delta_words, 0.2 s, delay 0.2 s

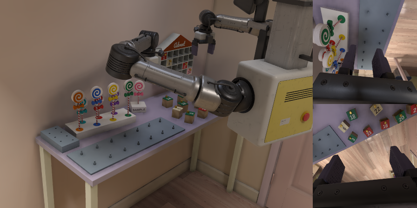R 269 416 1624, 0 100 0, 87 0 50, 94. L -12 490 1389, 0 100 1, 65 1 -76, 36. Base. Camera 764, 3 41 91, 100 -7 0

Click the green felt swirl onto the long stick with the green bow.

R right 0 L right 25 down 12 near 23 tipaway 0 B500500500
